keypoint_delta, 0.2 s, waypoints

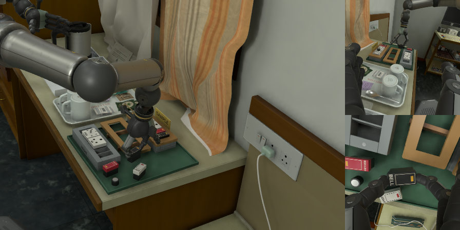R -53 855 1180, -13 98 14, 61 -3 79, 40, tips 0 -31 144, 23 91 139, 0 27 146, -23 91 139. L -424 643 1643, 64 7 -76, -75 -10 -65, 126, tips 0 76 145, 23 -74 147, 0 -74 147, -23 -74 147. Camera 927, 4 52 86, 100 -8 0

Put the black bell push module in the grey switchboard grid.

R467480500510501517499502487t500533486i500497502m500453474r500497502 L500500500499500499499499499
